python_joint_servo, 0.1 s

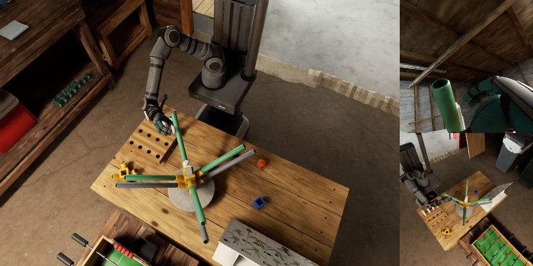R joints 58 45 47 105 -90 -72 91, 527 58 1043, 5 100 -9, 79 1 61, 54, tips 12 6 104, 18 73 105, 3 73 105. Torso joints 478. Base. Camera 921 433 1918, -42 -27 -87, -49 87 -3
arm.servo_j([1.005, 0.789, 0.823, 1.833, -1.566, -1.257, 1.589])
arm.gripper.move(0.054)
arm.move_thumb(0.012, 0.006, 0.104)
arm.move_index(0.018, 0.073, 0.105)
arm.move_middle(0.003, 0.073, 0.105)
torso.move(0.478)
base.move(0.000, 0.000, 0.000)

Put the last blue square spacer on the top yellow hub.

arm.servo_j([1.127, 0.607, 0.887, 1.986, -1.533, -1.331, 1.624])
arm.gripper.move(0.060)
arm.move_thumb(0.012, 0.003, 0.104)
arm.move_index(0.018, 0.075, 0.105)
arm.move_middle(0.003, 0.075, 0.105)
